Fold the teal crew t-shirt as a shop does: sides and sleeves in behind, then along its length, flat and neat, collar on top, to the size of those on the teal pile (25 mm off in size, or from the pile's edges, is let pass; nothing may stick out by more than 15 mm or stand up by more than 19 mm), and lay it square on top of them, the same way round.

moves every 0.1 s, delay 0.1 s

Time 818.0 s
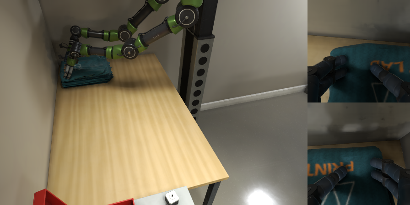C539 R338699610452587491471493595039t500472646i512527646m488528646e445654644 L351698569456587480470507595039t500529645i512472647m488473646e466641555

R493504499 L495507497m500498502
R492505498 L494507497t500500501
R492505498 L493508497500501500500
R492505498 L494508497
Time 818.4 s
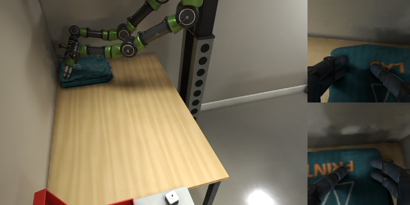C539 R336699610452587492471493595039t500471645i512527646m488528647e443652644 L349698569456587480470507595039t500529646i512472647m488472646e465638555

R492505498500499500500m500501500 L494508497
R492506498 L495508497
R494506498 L495508497
R495505499t500499501 L497508497
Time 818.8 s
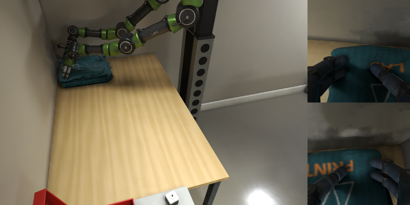C539 R334699610452587491470493595039t500471645i512527646m488527646e440649643 L347698569456587479470508595039t500529646i512472647m488472646e461632555

Rm500501501 Lt500500499
hold
R498506499
Lm500498503
hold
Rm500502501
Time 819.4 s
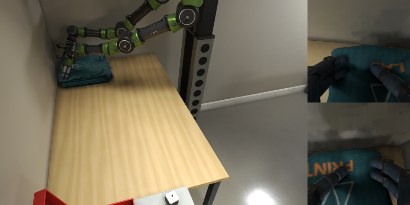C539 R333699610452587491470493595039t500471646i512527646m488527646e440648643 L347698569456587479470508595039t500529645i512472647m488472647e461632555

Rm500502502
hold
Lm500498502
Rm500503501
R498506499t500498500 Lt500500501
L499508498
R496506498501500500500 L499508497
R494507498 L498508497
R493507498
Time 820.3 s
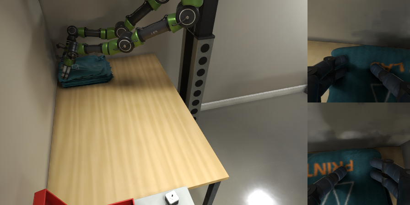C539 R333699610452587491470493595039t500471645i512527646m488527646e439648643 L347698569456587479470508595039t500529646i512472647m488472647e460631555

R492507498 L498508497
R492508498t500499501 Lm500497502
R494508498 L498509496502501500500
R496508498 Lt500500499
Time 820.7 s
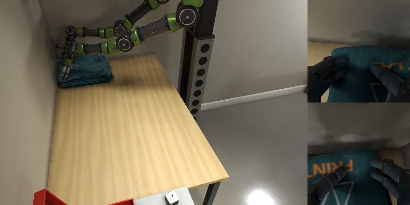C539 R331699609452587492470492595040t500471645i512527646m488528646e437645642 L346698568456587479470507595039t500529646i512472647m488472647e459628555

Rm500503502
R497508499 Lm500497502
hold
hold
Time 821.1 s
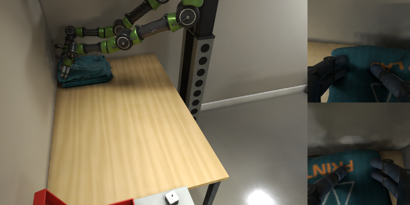C539 R330699609452587492470492595040t500471646i512527646m488528647e436644642 L346698568456588480470507595039t500529645i512472647m488472646e458627555

hold
Rm500503501
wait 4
Lt500500501
Rt500499500 Lm500496502
L500508498
R499507499
R499506500 L501506498
R499504500 L502504497
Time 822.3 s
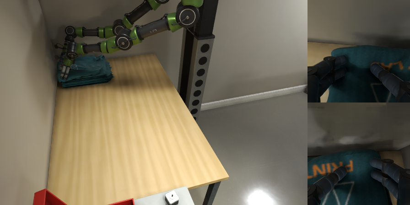C539 R330699609452587492470492595040t500471645i512527646m488528647e436644642 L346698568456588480470507595040t500529646i512472647m488472646e458627555

R500501500t500500501 L502501497
R502497500m500502501 L503498498501500501500t500500499
R504492501t500500501 L505493499
R505487502 L507488499
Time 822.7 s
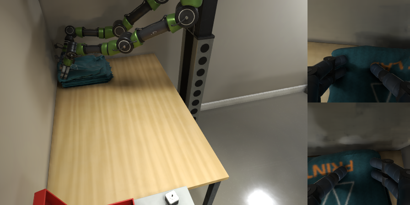C539 R330698609452587492470492595040t500471646i512527646m488529647e437646643 L346697568456588480470506595040t500529645i512472647m488470648e462634555

R508481503 L510482500
R511476503m500500499 L512477500m500500501
R514474504t500500499m500499499 L515476501m500502499
R516474505m500498499 L517476501m500503498
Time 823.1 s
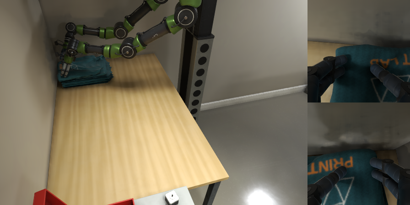C539 R333691610452587492470492595040t500471646i512527646m488529647e440649643 L349691568455587481470506595041t500529645i512472647m488469648e466641554

R517477506m500499500 L518478501
R519478507 L519479501
R521481508 L522481503
R524481508 L524482504
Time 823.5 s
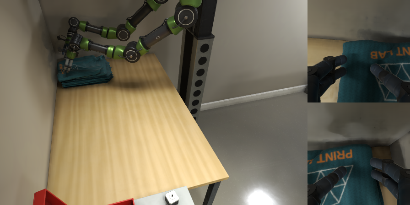C539 R339683613452587492470492595040t500471645i512527646m488528647e445654645 L356683569455587481470506595039t500529645i512472647m488472647e472648555

R527482509 L527483505
R529482510 L529483505
R531483511 L531484505500500500500
R534485512500500499500 L532485506
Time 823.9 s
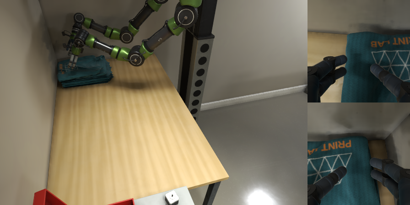C539 R349677616452587492470492595040t500471645i512527646m488528647e450659647 L365677571455587481470506595039t500529645i512472647m488472646e478654555

R535486512 L533486506
R535488512 L533488507
R531490511 L530490506
R527492510 L526492505
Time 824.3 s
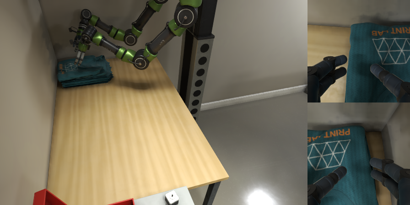C539 R360672621452587492470493595040t500471645i512527646m488528647e457664649 L376673574455587481470505595039t500529645i512472647m488472646e485660556

R520494507 L520494503
R514496504 L514497502
R508498502 L508498501
hold
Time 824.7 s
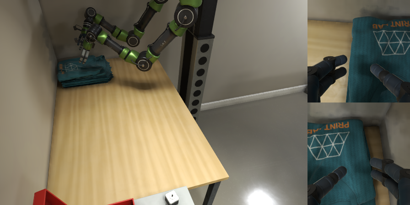C539 R366671623452587492470493595040t500471645i512527646m488528647e460666650 L382671575455587481470506595039t500529645i512472647m488472646e488662556

R502499500
hold
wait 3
Re502496500 Le501496500
R501500499e504493500 L501500500e503493499
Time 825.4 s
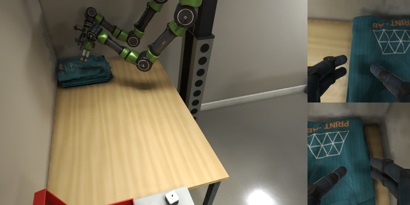C539 R366671623452588492470493595040t500471645i512527646m488528647e461667650 L382671575455587481470506595039t500529645i512472647m488472646e488662557

Re506491500 Le504490499
Re507489500 Le505489499
Re507487500 Le505487499
Re508484500 Le506484499
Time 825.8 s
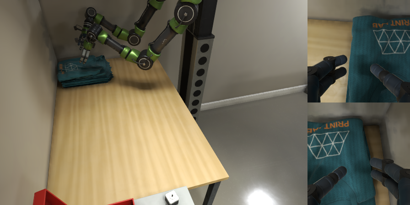C539 R366671623452588492470493595040t500471645i512527646m488528647e463663650 L382671575455587481470506595039t500529645i512472647m488472646e490658556

Re509482501 Le507482498
Re509481501 L502500499e507481498
Re509480501 Le507480498
Re509479501 Le507479498
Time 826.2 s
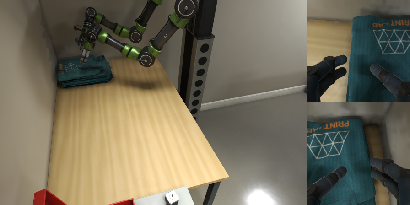C539 R366671623453588492470493595040t500471645i512527646m488528647e466656650 L382672575455587481470506595039t500529645i512472647m488472646e493652556

Re508478501 Le506478499
Re508478500 Le506478499
Re507478500 Le505478499
Re506478500 Le505478499
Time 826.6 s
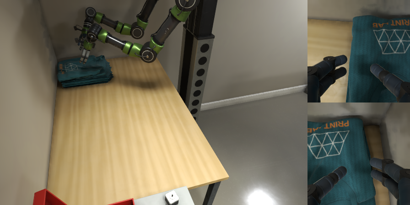C539 R366671623453588492470493595040t500471645i512527646m488528647e469651650 L382672575455587481470506595039t500529645i512472647m488472646e494646556

Re506478500 Le504478499
Re505480500 Le503479499
Re504482500 L501498499e502482499
R501498500e502485500 Le501485499
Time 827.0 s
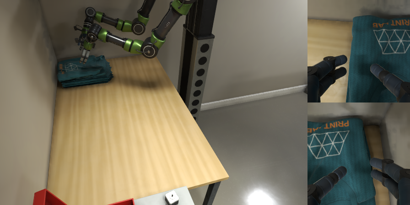C539 R366671623453588492470493595040t500471645i512527646m488528647e471641650 L382672575455587481470506595039t500529645i512472647m488472646e497637555

Re502488500 Le501487500
hold
Re500494500 L501498500e500493500
hold
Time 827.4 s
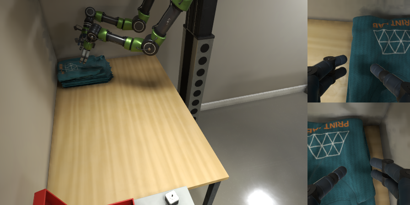C539 R366671623452588492470493595040t500471645i512527646m488528647e472639650 L382672575455587481470506595039t500529645i512472647m488472646e497634555

R502498499
hold
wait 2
R503499500 L503499500
R505499501 L506500501
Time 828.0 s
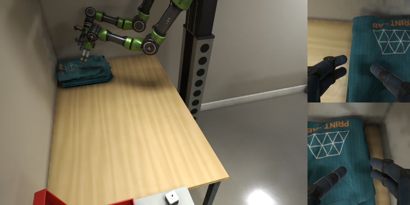C539 R366671623452588492470493595040t500471645i512527646m488528647e472638650 L382671575455587481470506595039t500529645i512472647m488472646e497634555

R509500502499500501500 L510501502
R514501504 L514501504500500501500
R519503506 L518502506
R524503507499500500500 L523503508501500502500
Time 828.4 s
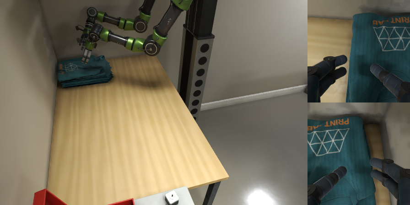C539 R370672625452587491470493595040t500471645i512527646m488528647e477640651 L386672576455587481470506595039t500529645i512472647m488472646e501636555

R528504508498500501500 L527505509
R530505508498500501500 L529505510501500502500
R531506509498500501500 L530505511
R531506510498500501500 L530505511501500502500
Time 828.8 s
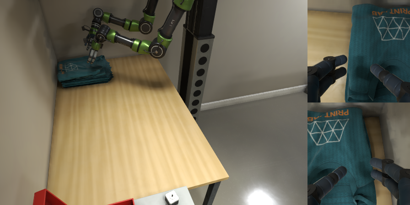C539 R379673627451587489470495595040t500471645i512527646m488528647e484642652 L394674580453586482470504595039t500529645i512472647m488472646e508639555

R531506510498500501500 L530505511
R531506509498500500500 L531505511501500501500
R531505509498500500500 L531505510501500501500
R531505509498500501500 L530506510501500502500
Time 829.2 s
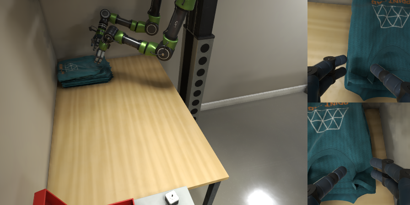C539 R391676631450586486470498595040t500471645i512527646m488528647e498645653 L406676584451586483470502595039t500529645i512472647m488472646e521643554

R530505509 L528505510
R527505508498500501500 L527505510501500501500
R523504507 L523504508501500501500
R518503506 L518503506501500501500
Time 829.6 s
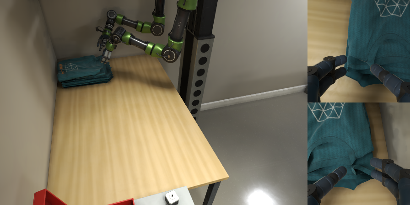C539 R399678634449585485470499595040t500471645i512527646m488528647e506646653 L414678587450585483470501595039t500529645i512472647m488472646e527644553

R513502504 L513502504
R509501502 L508501503
R505501501
hold
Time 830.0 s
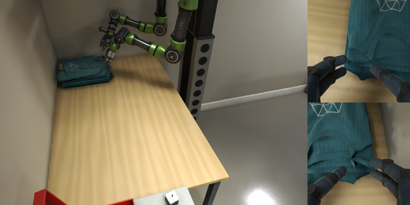C539 R404679635449585484470500595040t500471645i512527646m488528647e511646653 L418679589449585484470500595039t500529645i512472647m488472646e532645552

L502499500
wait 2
R500499499 L500500499
R499500498500500499500 L498500498501500499500
R496501495501500498500 L495501497501500498500
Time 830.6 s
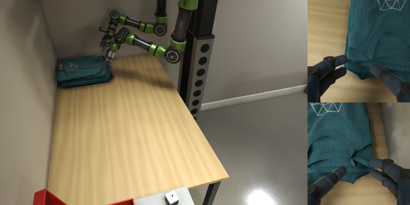C539 R404679635449585484470500595040t500471645i512527646m488528647e511646653 L418679589450585484470500595039t500529645i512472647m488472646e532645552

R494502493501500496500 L493502497501500497500
R490504491502500495500 L490503496501500496500
R488505490503500493500 L488504494502500495500
R487506489503500492500 L486504493502500494500
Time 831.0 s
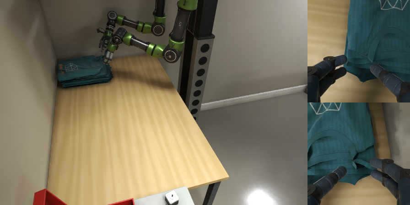C539 R401680633454588486470500595040t500471645i512527646m488528647e507646653 L415680588453587485470500595039t500529645i512472647m488472646e529645552

R486507488503500491500 L486504493502500493500
R487508488503500491500 L486504494502500493500
R487508488504500491500 L487504494503500493500
R489508490504500491500 L489504494503500493500
